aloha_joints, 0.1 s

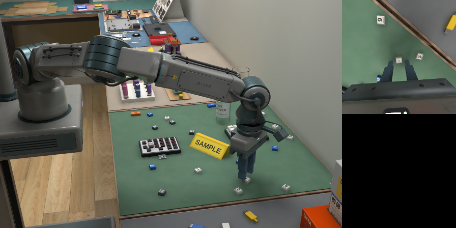R joints -119 -72 -121 64 -59 73 41, 597 -376 30, -1 1 -100, -75 -66 0, 28. Torso joints 478. Base. Camera 249 -1245 652, 15 88 -44, 98 -18 -2
[-2.077, -1.261, -2.111, 1.119, -1.022, 1.271, 0.723, 0.25, 0.478, 0.000, 0.000, 0.000]

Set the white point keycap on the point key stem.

[-2.083, -1.268, -2.115, 1.109, -1.029, 1.264, 0.723, 0.25, 0.478, 0.000, 0.000, 0.000]
